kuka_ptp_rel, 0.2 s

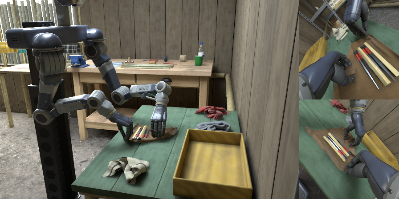R joints 36 -25 -42 123 -3 -68 -22, 356 -93 31, 3 1 -100, 94 34 3, 0, tips 13 44 125, 21 53 126, 4 48 126, -13 47 122, -28 49 109. L joints 0 31 -18 71 46 -88 -70, 484 5 17, 0 -3 -100, 0 100 -3, 32, tips 15 -23 124, 21 -70 126, 4 -71 125, -13 -71 121, -28 -72 109. Torso joints 570. Base. Camera 776 -1149 580, -26 92 -30, 97 26 -2

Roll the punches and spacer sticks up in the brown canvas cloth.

L: GRIP(21.8)
L: SET_thumb({thumb_x 0.0, thumb_y -2.4, thumb_z 0.0})
L: SET_index({index_x 0.0, index_y 4.4, index_z 0.0})
L: SET_middle({middle_x 0.0, middle_y 2.5, middle_z 0.0})
L: SET_ring({ring_x 0.0, ring_y 2.5, ring_z 0.0})
L: SET_little({little_x -0.1, little_y 2.5, little_z 0.0})
